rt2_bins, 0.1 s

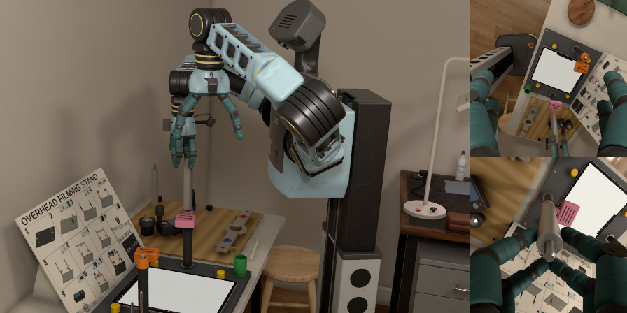R 356 -95 335, 0 1 -100, -19 98 1, 21, tips 18 -18 130, 19 19 131, -19 6 127, -19 -7 127. L 312 236 512, 0 0 -100, 100 0 0, 112, tips 19 66 131, 19 -66 131, -19 -66 131, -19 66 131. Base. Camera 400 1413 820, -12 -95 -29, -99 11 4

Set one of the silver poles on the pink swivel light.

0 127 130 128 128 128 157 185 128 124 128 128 131 128 128 133 129 128 123 129 128 128 128 128 128 128 0 128 128 128 128 128 128 128 128 128 128 128 128 128 128 128
